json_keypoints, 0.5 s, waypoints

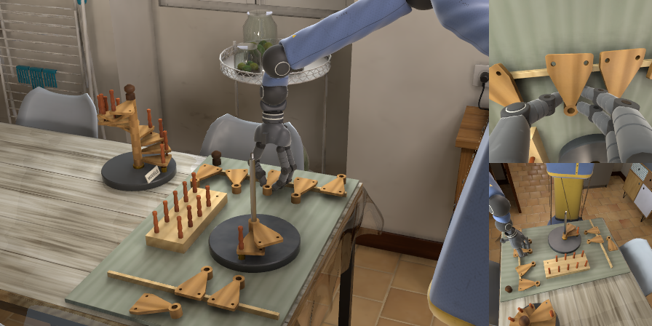R 818 -271 798, -8 18 -98, -99 -11 6, 26, tips 0 -24 176, 15 26 178, -15 22 177. Base. Camera -166 1087 1735, 55 -69 -46, -79 -61 -3
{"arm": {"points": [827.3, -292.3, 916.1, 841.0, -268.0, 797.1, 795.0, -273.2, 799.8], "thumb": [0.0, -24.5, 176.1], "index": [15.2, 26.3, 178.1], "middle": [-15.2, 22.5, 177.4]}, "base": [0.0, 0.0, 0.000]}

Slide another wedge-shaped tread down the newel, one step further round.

{"arm": {"points": [794.6, -254.0, 1004.3, 809.5, -234.5, 885.8, 779.6, -226.0, 887.5], "thumb": [0.0, -18.3, 174.1], "index": [15.2, 18.8, 176.1], "middle": [-15.2, 19.5, 176.7]}, "base": [0.0, 0.1, 0.000]}
